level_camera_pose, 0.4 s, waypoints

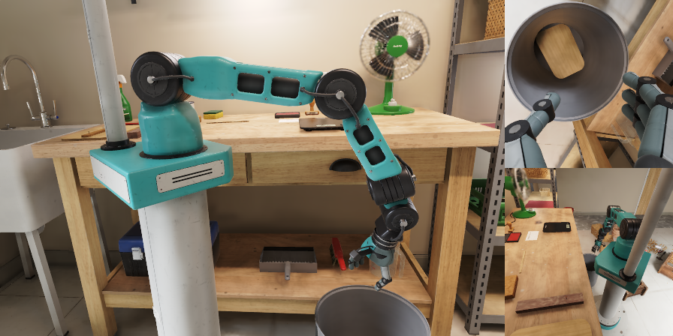R 279 532 761, -16 94 30, -45 -34 83, 64, tips 0 -38 122, 19 40 123, 0 41 123, -19 42 123. Camera 1077, -2 28 96, 100 5 0
R570633440484594530455466583064t500500500i500500500m500500500r500500500

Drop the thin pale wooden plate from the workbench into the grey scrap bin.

R567621439484594530455466583102t500480500i500519500m500519500r500518500
